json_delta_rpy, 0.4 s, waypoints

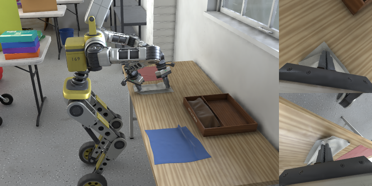R 315 -2 35, 33 32 -89, -65 76 4, 2. L 511 2 36, 26 -32 -91, -77 -64 0, 2. Base. Camera 54 -1626 866, 14 87 -47, 99 -16 0

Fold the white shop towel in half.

{"right": {"position": {"x": -1.3, "y": -8.5, "z": -13.5}, "rotation": {"roll": -0.1, "pitch": 0.4, "yaw": -0.1}, "grip": 0.00}, "left": {"position": {"x": 1.5, "y": -7.2, "z": -12.8}, "rotation": {"roll": -0.1, "pitch": -0.3, "yaw": 0.1}, "grip": 0.00}}
